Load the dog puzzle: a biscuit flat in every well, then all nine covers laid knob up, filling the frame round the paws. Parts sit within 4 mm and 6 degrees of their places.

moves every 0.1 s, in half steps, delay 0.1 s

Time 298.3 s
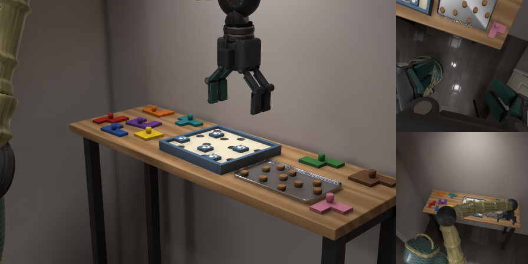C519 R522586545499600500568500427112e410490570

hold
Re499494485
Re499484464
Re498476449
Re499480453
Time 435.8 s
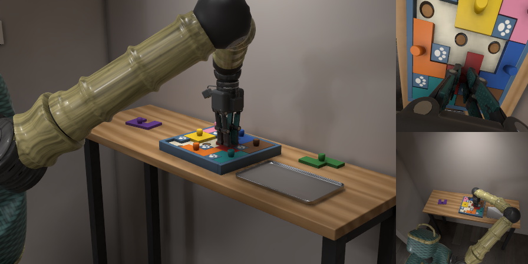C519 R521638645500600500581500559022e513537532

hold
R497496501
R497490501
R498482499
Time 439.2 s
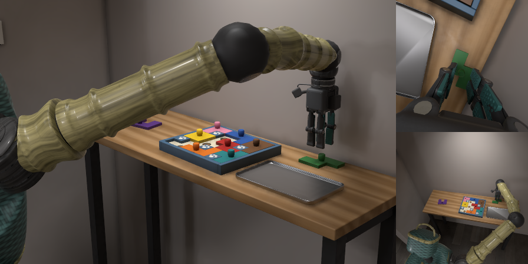C519 R584633626500600500570500572032e521552526

R505526497
R510550495
R508550496
R503530499
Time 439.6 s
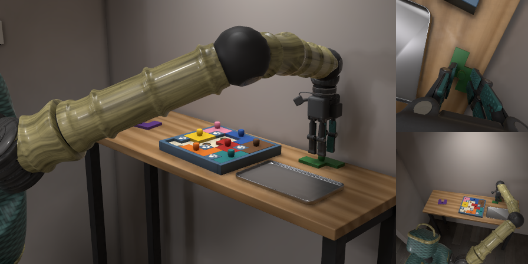C519 R586640625500600500570500572032e522555526

R496512499
R496504501
hold
R500500500
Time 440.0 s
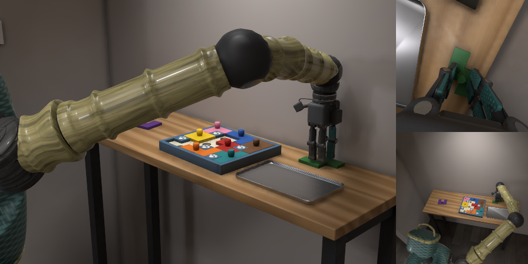C519 R586643625500600500570500572032e522556526

R500498500500500500480
hold
hold
hold
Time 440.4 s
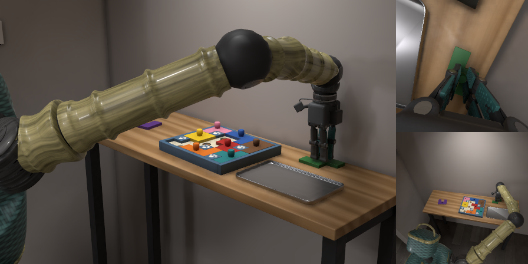C519 R586643625500600500570500572015e522556527

R498498499500500500495
R498490499e501504496
R497480501
R495462503
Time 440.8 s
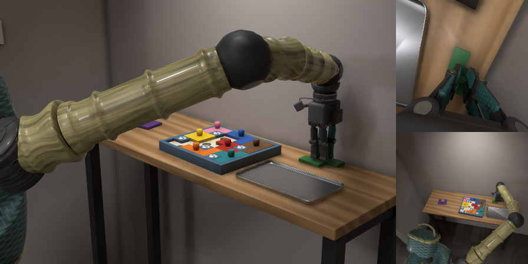C519 R586642625500600500570500572015e522556526

R485446506
R467442510
R446450516
R423468523e487474487
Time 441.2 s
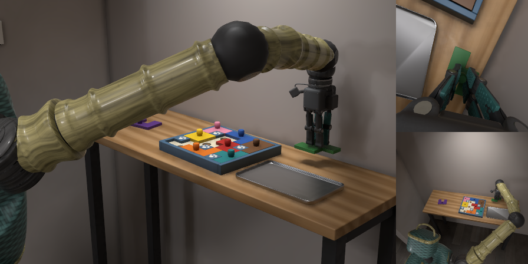C519 R581631626500600500570500572015e520552525

R407484528e489478488
R400492528e488478492
R398496530e488478498
R397498531e488478504
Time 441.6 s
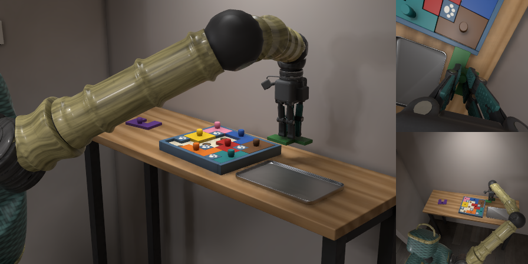C519 R561628632500600500570500572015e517546523

R397500531e488476511
R400500530e487476513
R397500531e486476517
R397500531e487476521
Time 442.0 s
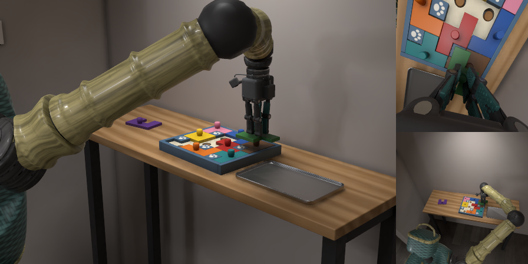C519 R539628639500600500570500572015e515541524

R400500530e486474525
R400500530e484474529
R397500531e483474532
R397500531e480474536
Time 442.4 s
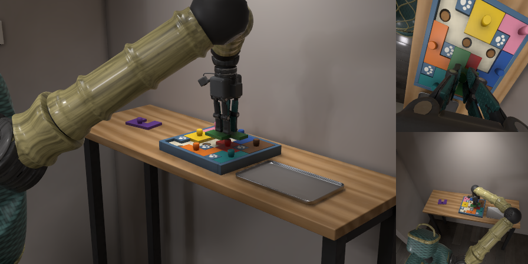C519 R517628646500600500570500572015e511535530

R400498530e479474537
R407498528e481476538
R418500526e482478536
R441500519e487486527
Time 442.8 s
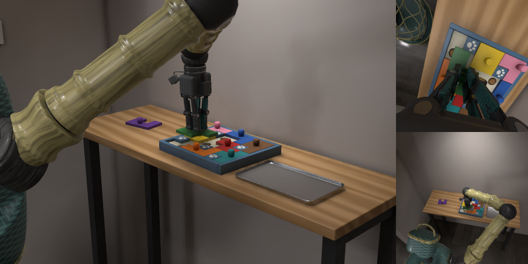C519 R496628652500600500570500572015e507529538

R465498512e493492515
R486498504e498498506
hold
R500500500
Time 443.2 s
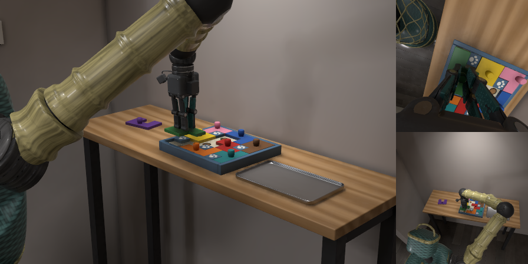C519 R490628654500600500570500572015e504526543

hold
R497502501
R499516502501502498500
R500530500501504498500
R500532500500502500500
